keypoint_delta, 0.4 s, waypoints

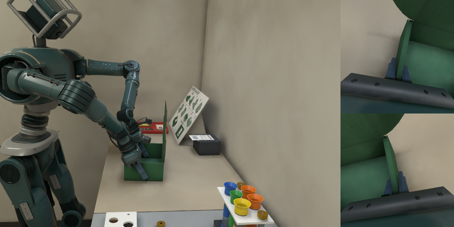R -77 529 1068, 49 87 1, 3 0 -100, 9. L -91 529 1293, 48 88 2, 5 0 -100, 10. Base. Camera 1403, 1 24 97, 100 -5 0

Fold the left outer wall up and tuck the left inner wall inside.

R509485499493503520495502474 L504489505500501478497501523 B500500500
